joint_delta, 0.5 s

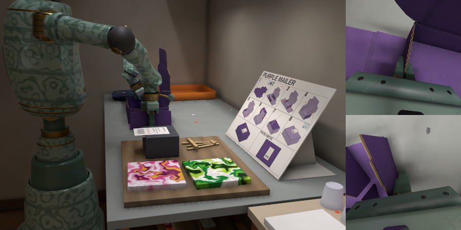R joints 89 38 -121 99 -120 66 -132, 435 -213 835, 0 0 -100, -1 -100 0, 0. L joints 89 26 -128 107 -164 69 -90, 469 136 838, 48 1 -88, 0 -100 -1, 3. Torso joints 372. Base. Camera 265 -1494 1237, 19 95 -26, 98 -20 1

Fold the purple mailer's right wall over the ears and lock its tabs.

R508566537547538454474501 L490496498489495491501497 B500500500
